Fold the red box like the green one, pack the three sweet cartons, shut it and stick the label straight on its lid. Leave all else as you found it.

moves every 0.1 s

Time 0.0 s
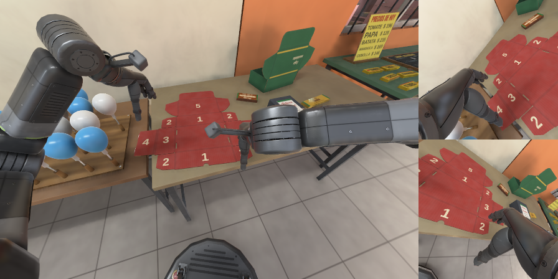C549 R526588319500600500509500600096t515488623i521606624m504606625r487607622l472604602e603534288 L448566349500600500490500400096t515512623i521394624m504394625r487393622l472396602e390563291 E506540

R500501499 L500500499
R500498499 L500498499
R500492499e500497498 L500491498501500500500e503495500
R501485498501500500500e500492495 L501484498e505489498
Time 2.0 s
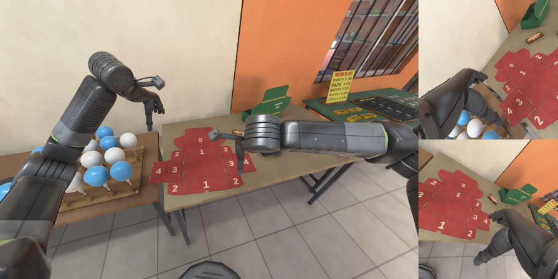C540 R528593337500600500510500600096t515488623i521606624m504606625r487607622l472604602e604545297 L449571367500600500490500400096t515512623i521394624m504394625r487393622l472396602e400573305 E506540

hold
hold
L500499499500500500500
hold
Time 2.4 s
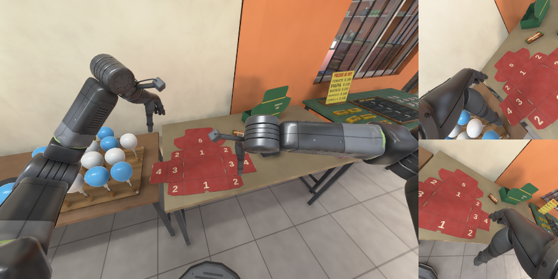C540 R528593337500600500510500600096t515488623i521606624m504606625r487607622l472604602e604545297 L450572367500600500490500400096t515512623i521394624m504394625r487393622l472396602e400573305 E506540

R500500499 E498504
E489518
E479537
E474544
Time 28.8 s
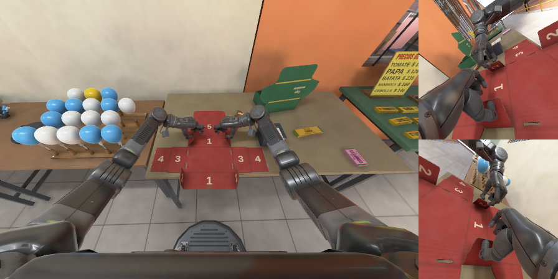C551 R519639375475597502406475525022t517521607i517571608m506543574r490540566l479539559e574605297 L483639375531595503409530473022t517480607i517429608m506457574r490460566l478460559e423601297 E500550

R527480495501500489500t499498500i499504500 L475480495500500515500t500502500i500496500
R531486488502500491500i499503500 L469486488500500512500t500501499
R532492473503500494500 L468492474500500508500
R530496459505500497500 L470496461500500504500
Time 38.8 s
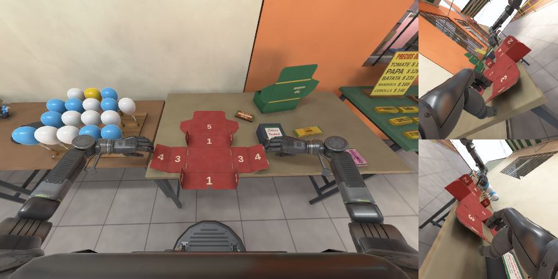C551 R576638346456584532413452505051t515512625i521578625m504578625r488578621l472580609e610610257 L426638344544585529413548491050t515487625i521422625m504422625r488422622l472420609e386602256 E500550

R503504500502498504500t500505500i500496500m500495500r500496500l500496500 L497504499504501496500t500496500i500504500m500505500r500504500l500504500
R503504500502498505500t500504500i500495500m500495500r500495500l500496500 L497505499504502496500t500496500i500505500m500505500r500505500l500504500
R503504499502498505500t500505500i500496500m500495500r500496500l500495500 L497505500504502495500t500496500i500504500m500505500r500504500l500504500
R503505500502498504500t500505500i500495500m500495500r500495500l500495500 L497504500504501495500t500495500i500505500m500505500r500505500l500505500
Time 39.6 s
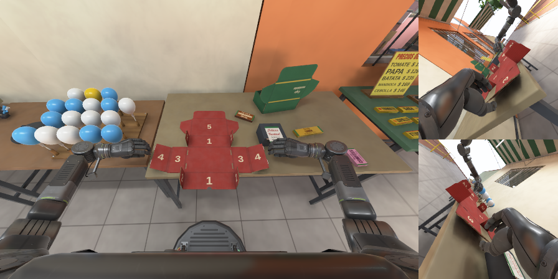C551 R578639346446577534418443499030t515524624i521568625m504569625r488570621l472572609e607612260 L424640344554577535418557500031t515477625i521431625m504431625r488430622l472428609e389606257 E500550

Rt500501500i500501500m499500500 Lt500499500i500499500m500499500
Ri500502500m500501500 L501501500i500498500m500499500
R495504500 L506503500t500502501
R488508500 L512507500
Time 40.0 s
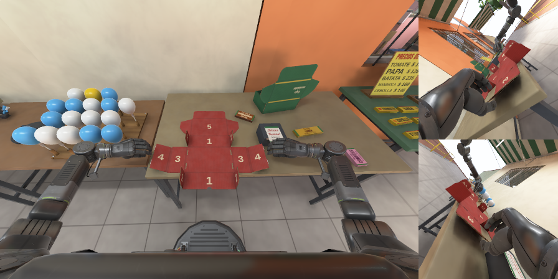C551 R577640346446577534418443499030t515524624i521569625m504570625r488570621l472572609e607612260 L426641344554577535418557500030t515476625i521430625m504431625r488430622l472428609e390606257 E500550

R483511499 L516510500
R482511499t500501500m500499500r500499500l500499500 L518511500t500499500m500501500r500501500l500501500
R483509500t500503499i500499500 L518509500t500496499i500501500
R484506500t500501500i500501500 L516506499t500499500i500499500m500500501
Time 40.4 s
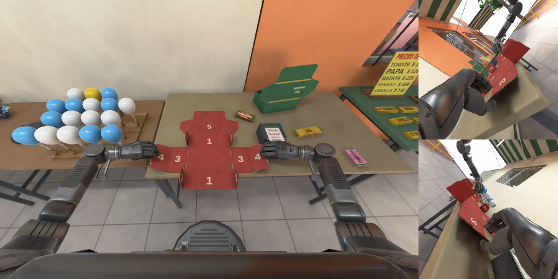C551 R569644346446577534418443499028t515526624i521569625m504569625r488569621l472571609e604615259 L433644344554577535418557500028t515474624i521431625m504431625r488431622l472429609e392609256 E500550

R488502500i500499500r500497500l501497500 L513502499t500499500i500501500m500501500r499503500l500503500
R491498500t500508498i500496499m500498499r500495500l501495500 L509498500t500493498i500503499m500502499r499505500l500505500
R493495500t501517495i500492498m500496498r500496500l500496500 L507495500t501483495i500508498m500504498r500504500
R494495500t503527491i499487497m500493498 L506495500t503474491i499513497m500506498
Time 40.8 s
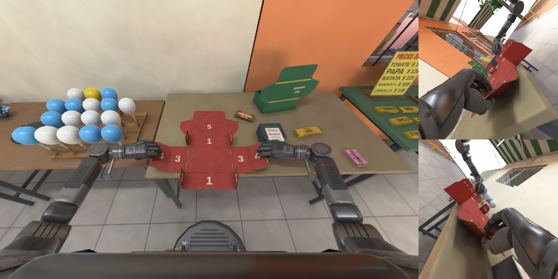C551 R565643346446577534418443499013t516536621i521564624m504566624r488565621l472567609e602616258 L437643344554577535418557499013t515463621i521436624m504434624r487435622l472433609e393610256 E500550

R496497500t503524490i499488496m500493498l500499500 L504497500t503475490i499513496m500507498
Rt502516493i500491497m500494499r500499500l500498500 Lt502483493i500509497m500506498r500501500l500501500
Rt501507498i500492498r500496500l500496500 Lt501493498i500507498m500504500r500503500l500503500
Rt501507498i500491498m500497500 Lt501493498i500509498m500503500r500503500
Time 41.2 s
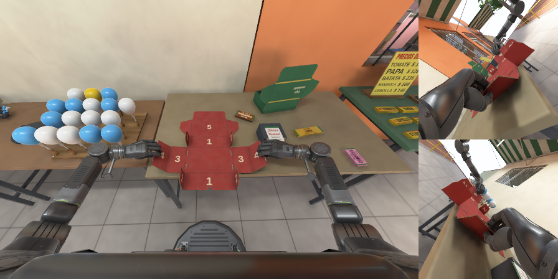C551 R564642346446577534418443499000t517546619i521560623m504561623r488562621l472564609e602616258 L438642344554577535418557500000t517454619i521440623m504439623r488437622l472436609e393610255 E500550

Rt501511495i500489497m500496499 Lt501489495i499511497m500504499
R498500500500500498500t501513494m500497499 L502500500500500502500t501487493
R493497500499500491500t502516493i499487496m500494499r500497500l500497500 L507497500499500509500t502484492i500513495m500506498r500504500l501504500e491491499
R489495500499499485500 L511494500499500515500e486486501
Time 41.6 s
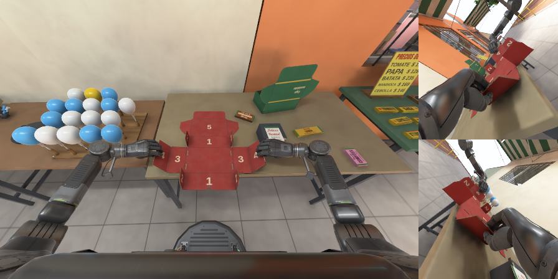C551 R563641346453582533413450499000t517546620i521559624m504559624r488560622l472561609e603616258 L439641344547582534413550499000t516454619i521441624m504440623r488440622l472439609e392609255 E500550

R487494500499499483500t502516492i499486495m500494498r500497500l500497500 L513493500499500518500i500514495
R487494500499500482500t502518491i500486494m500493497r500496498l500497500 L514494500499500518500t502483492r500505498
R487493500499500482500r500496498 L514493500499500518500m501506498l500501500
R487492500499500483500t502519491 L513493500499500517500t502482491
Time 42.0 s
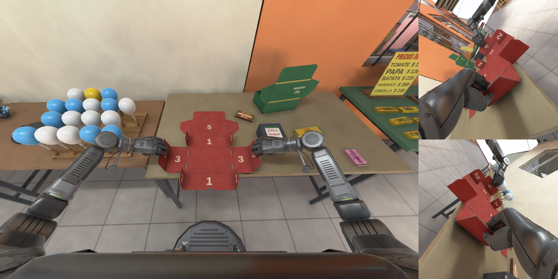C551 R558638346476592532403475499000t516545620i521558624m504558624r487559621l472558609e607612260 L444639344523592532403525499000t516455620i521442624m504441624r487441622l473441609e387603258 E500550

R486491500499500483500i499486495 L514492500499501517500t502481491i499513495
R485491500499500482500 L515491500499500517500
R485491500499500482500 L515491500499500518500
R484491500499500483500 L516490500499500517500
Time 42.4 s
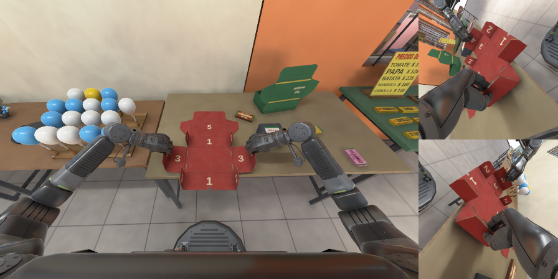C551 R553634345501595530400502499000t516545621i520557625m503558624r487559621l472558609e608608267 L449635344498595531400498500000t516454620i521442624m505441624r487441622l473441609e387598266 E500550

R483490500499500483500 L517489500498499517500
R482489501498500484500r501498499 L519489500498499517500
R480488501498501487500 L521489500498499513500
R477487500498501491500l501498499 L523488501498499509500t503480490m500506498r501503499l500502500
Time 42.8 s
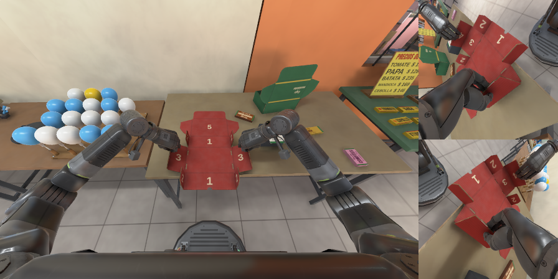C551 R546629346523593528403524499000t516545621i520557624m503558624r488560621l472558609e603606278 L456629344477593528403476499000t516455621i521443624m505442624r487441622l473440609e393597278 E500550

R475488499498501496500 L525488500497499504500
R474489500498501499500 L527488500l500503499
R473491500 L528491499t503479489
R471493500 L529493499i500511496
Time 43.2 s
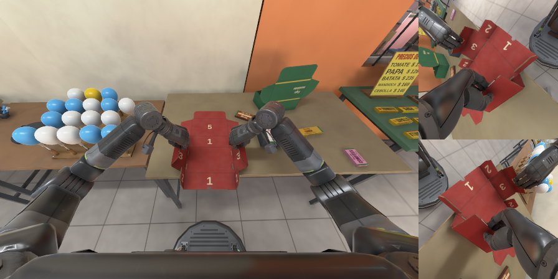C551 R535624345526593526404527498000t516545621i520556624m503558624r488561622l472560610e595605287 L467624345474593527404474499000t516455621i521444624m504442625r488440622l472439609e401597287 E500550

R471495500 L530495500l501504499
R477496500t503517492i500490496m501494498r500497499l500496499 L524496500t503482491i499509496m500504497
R498498500t503513494i500493496m501495498 L502498499t502487494i499506497m500503498l502503499
R517499500t502508497i500495498m500497499r500498499l500497499 L483499499t501492497i499504499m500502499r500503499l501502500
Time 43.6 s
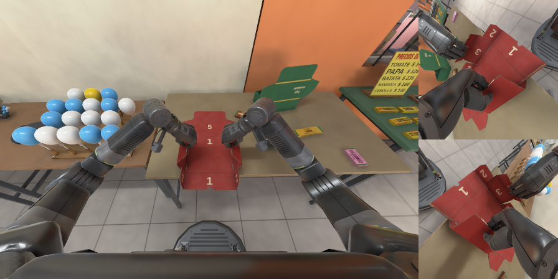C551 R529621345526593526404527498000t516545621i521557624m504559625r488561622l472560610e589604291 L472622345475593526403474499000t516455621i521443624m504441625r488439623l472439609e406597291 E500550

R526499499500501503500t500502499i500498499m500499499r500499500l500499500 L474499500499499498500t500498500i501501500m500501500r500501500l500501500
R526498499500500505500t499499500i499500500m499501500r500501500l500502500 L475498500499499496500t500501500i501500500m500499500r500498500l500498500
R525498500500500507500t499498500i499501500m500502500r500502500l500504500 L476497500500500493500t500502500i501499500m500498500r500497500l500497500
R523496500500501509500t499500500i500499500m500501500l500503500 L478496499500500491500t500499499i500501499m500500499r500499500l500498500
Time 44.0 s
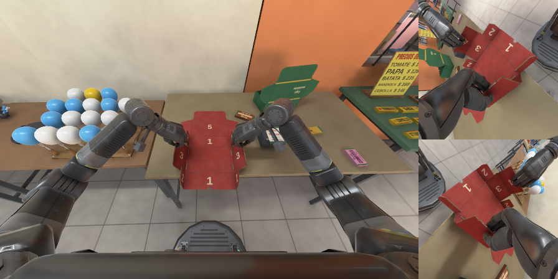C551 R540620345518595526402519498002t515543621i520559625m503560625r488562622l472562609e598604286 L462620345482595526402481499002t516458622i522441625m504440625r488437623l472437609e398596285 E500550

R520493500500501510500t500500499i500500499m500501500r500502500l500502500e513502485 L480493499500500491500t500500499i500500499m500499500r500499500l500499500
R516489499500500508500t500497500i500503500m500504500r500504500l500504500 L484488500500500492500t500503499i500497499m500496500r500496500l500496500
R511482500500500506500t500486502i500510500m500508500r500507500l500509500 L489482500500500494500t499514502i500489501m500492501r500492499l500491500
R504481506499500504500t500488503i501507501m500504501r500502500l500505500 L499483500498499495500t499512502i500493501m500496500r500497499l500495500
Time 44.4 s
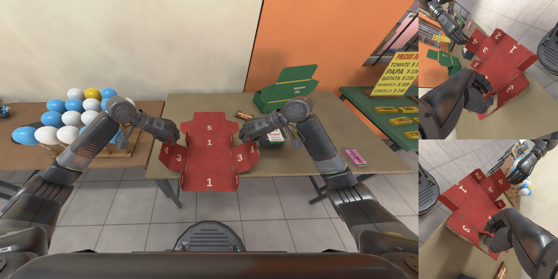C551 R545614346507596526400508499016t515535622i520565625m504566625r488568622l472569609e603603282 L457614344492596526400492499016t515466622i522435625m504434625r488432622l472431609e392594280 E500550

R494490525494500503500t500486502i501508500m500506500r500505500l500507500 L522495502494496496500t499513502i499491501m500494500r500495499l501494500
R485501542489500503500t500493501i500503500m500503500r500502500l500503500 L542510504489494496500t500507501i499497500m500497500r500498500l501497500
R481506550486501503500t500492501i500505500m500505500r500505500l500505500 L550518505488493496500t500508501i500495500m500494500r500495500l500495500
R481508548487501503500l500502500 L550520504489493496500i500497500
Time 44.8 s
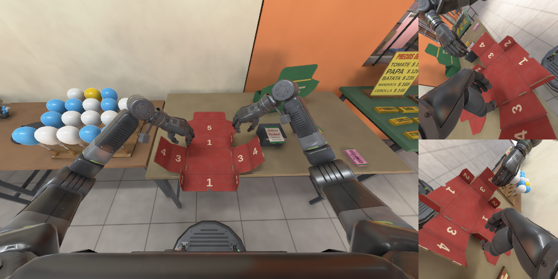C551 R539614363502600509400503499032t515524624i521571625m503571625r488572622l472574609e592597296 L474618345497599510400498491032t515477624i521429625m504429625r488428622l472426610e402597287 E500550

R483515542489500503500t500494500i500505500m501505500r500504500l500504500 L545523502491494497500t500505500i500496500m500495500r500496500l500496500
R485523536490500502500t500497500i500502500m501502500r500502500l500502500 L540526501493495497500t500503500
R488532529491501501500t500496500i500504500m500504500r500504500l500504500 L536531500496496498500t500504500i500497500m500497500r500497500l500497500
R491538522494501500500 L531535500498497499500t500502500l500499500
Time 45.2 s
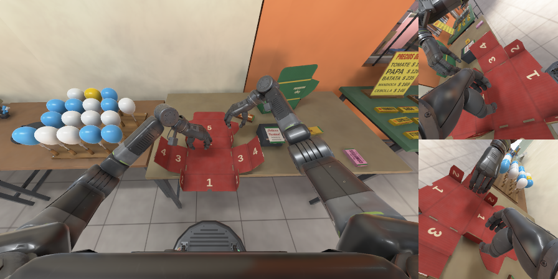C551 R533625376500600493400499499041t515519624i521575625m504575625r487576622l472578609e576587309 L491630346500600501401500484041t515481624i521425625m504425625r488424622l472422610e415603291 E500550

R495530512497500499500 L528539499499498499500t500503500i500497500m500497500r500497500l500497500
R498513504 L528542499500498499500i500498500m500499500r500499500l500498500
R500503500 L521538498t500502500m500498500r500498500l500498500
R500501499500500500500 L513531498
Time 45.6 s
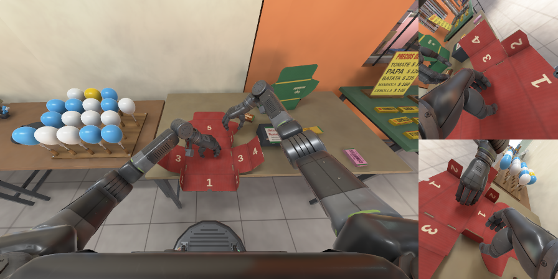C551 R532630379500600491400500499044t515518624i521576625m504576625r487577622l472579609e570584312 L501647346500600500402500482045t514483624i521423625m504423625r488422622l472420610e424609290 E500550

L505525500
L501521500
L499513499
L499507499
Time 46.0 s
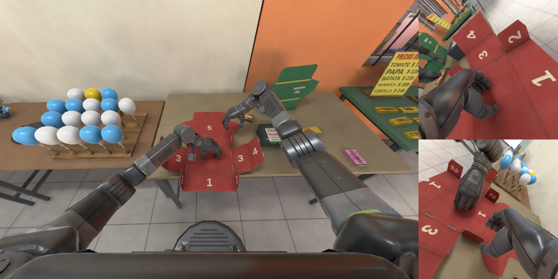C551 R532630379500600491400500499044t515518624i521576625m504576625r487577622l472579609e569583312 L502652347501600500402501482047t515484624i521423625m504422625r488422622l472420610e426611289 E500550

Lt500500501i500499501
hold
Rt500502500m500499500r500498500 Li500498501
R500504499t500503500r500497500l500498500
R501509498t501507499i500498500m500498500r500495500l500495500 Li500497500
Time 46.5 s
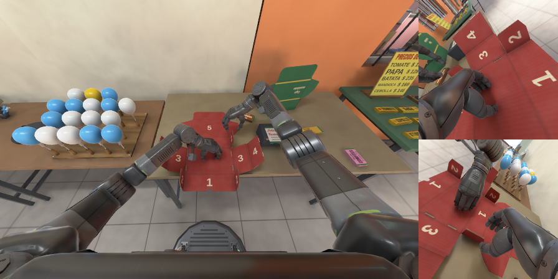C551 R532631379500600491400500499041t515520624i521576625m504576625r488575622l473578609e569584312 L503652347501600500402501482046t515485624i521424626m504422625r488422622l472420610e426611289 E500550

R501513498t500503500m500497500r500497500l500498500 Lt500499500
R501513499t500502500i500496500m500495500r500497500l500496500
R500512499t500502500i500496500m500495500r500497500l500496500 Li500497500
R500512498t500503500m500495500r500496500
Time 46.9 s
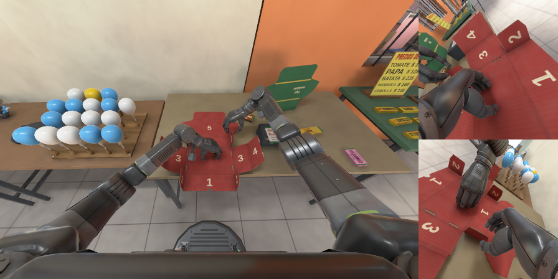C551 R532636378500600491400500499032t515524624i521572625m504570625r488571622l473572609e569585312 L503652347500600500402500482047t515484624i521423625m504422625r488422622l472420610e426611289 E500550

R500512498t500503500i500497500m500496500r500496500l500496500 L499507498i500496500
R501512498t500503500i500497500m500496500r500496500l500496500
R501513499t500503500i500496500m500496500r500496500l500496500
R501513498t499503500 Lt501499501
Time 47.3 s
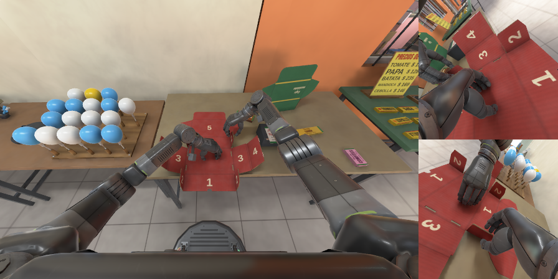C551 R532641377500600491400500499024t516527624i521568625m504565625r488565622l473568609e568587311 L502652347500600500402500482047t515484624i521422625m504422625r488422622l472420610e426611289 E500550

R500508499t499503500i500497500 Li499498501
R500504499t500499500i500501500
R500501500t500504499i500499500m500499500
Rt500502500i500498500m500497500r500496500l500496500 Lt501499500i499500500
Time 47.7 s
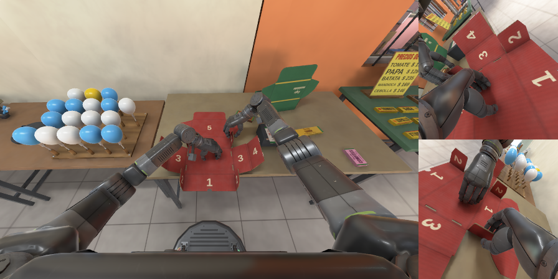C551 R532643377500600491400500499021t515530624i521567625m504564625r488565622l473567609e568588311 L503652347500600500402500482048t515484625i521421626m504422625r488422622l472420610e426611289 E500550

Rt500503500i500497500m500495500r500494500l500494500 Li500500499
Rt500502501i500497501m500495500r500494500l500494500
Rt500503500i500497500m500495500r500494500l500494500 Li501501500
Rt500503500i500495500m500495500r500494500l500494500 Lt501499500
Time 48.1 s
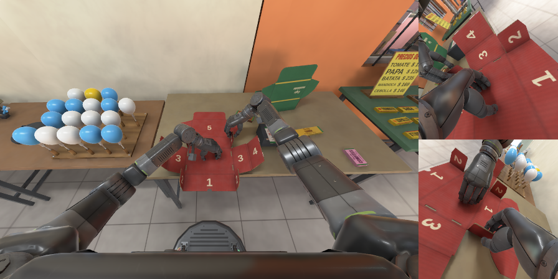C551 R532643377500600491400500499012t515533624i521563625m504557625r488557622l473559610e568588311 L503652347500600500402500482048t515484625i521421625m504422625r488422622l472420610e426610289 E500550

Rt500504500i500494500m500495500r500494500l500494500 Li500501500
Rt500504500m500495500r500495500l500495500 Li500501500
Rt500504500i500495500m500495500 Li500501500
Rt500504500i500494500 Li500502500
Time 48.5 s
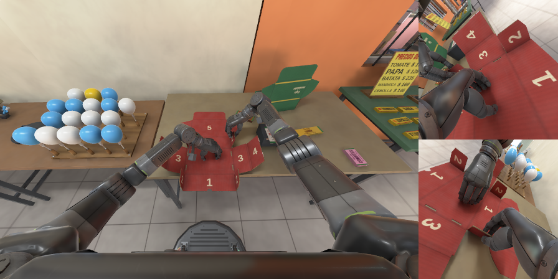C551 R532642377500600491400500499004t515536625i521556626m504552626r487552622l473554610e568588311 L503652347500600500402500482048t515485625i521421625m504422625r488422622l472420610e426611289 E500550

Rt500499500i500494500m500499500r500499499
Rt500503499i500499499m500498499r500498499l500497500
Rt501509497i500498498m500497498l500496500 Lt501498499
Rt501515496i500496498m501496498
